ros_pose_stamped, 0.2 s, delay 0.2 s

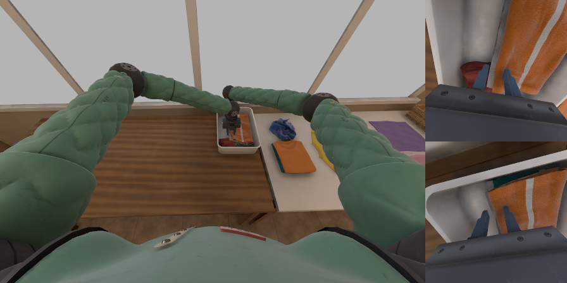R 935 -125 59, 0 -8 -100, 0 -100 8, 33. L 767 -125 69, 1 -8 -100, 1 -100 8, 33. Base. Head 0 52. Camera 145 -2 794, 61 0 -80, 0 -100 0
right_pose: {position: {x: 0.9346, y: -0.1245, z: 0.0588}, orientation: {x: 0.999, y: 0.002, z: -0.002, w: 0.042}}
right_gripper: {position: 0.0326}
left_pose: {position: {x: 0.7674, y: -0.1248, z: 0.0686}, orientation: {x: 0.999, y: 0.003, z: 0.003, w: 0.039}}
left_gripper: {position: 0.0327}
base: {forward: 0.0000, left: 0.0000, turn_left: 0.000}
head: {pan: 0.000, tilt: 0.909}

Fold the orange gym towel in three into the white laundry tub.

right_pose: {position: {x: 0.9350, y: -0.1018, z: 0.0633}, orientation: {x: 1.000, y: 0.002, z: -0.003, w: 0.005}}
left_pose: {position: {x: 0.7674, y: -0.1028, z: 0.0742}, orientation: {x: 1.000, y: 0.003, z: 0.002, w: 0.002}}
head: {pan: 0.002, tilt: 0.907}
